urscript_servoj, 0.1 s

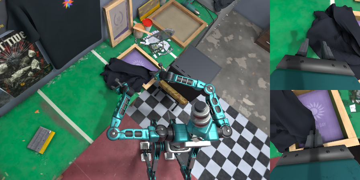R joints 97 -9 -94 64 -109 53 42, 566 206 81, 53 44 -72, 64 -77 0, 6. L joints 72 93 -64 117 -123 76 63, 442 507 84, 54 40 -74, 58 -81 -1, 44. Torso joints 10. Camera -128 555 1319, 39 -15 -91, -5 -99 14
servoj([1.6944, -0.1532, -1.6348, 1.1095, -1.9082, 0.9255, 0.7306]) # right
rq_move(238) # right
servoj([1.2544, 1.6193, -1.1249, 2.0490, -2.1489, 1.3278, 1.1028]) # left
rq_move(135) # left
set_torso([0.010])

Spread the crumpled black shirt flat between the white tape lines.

rq_move(242) # right
servoj([1.1835, 1.6088, -1.1816, 2.0320, -2.2241, 1.2276, 1.1611]) # left
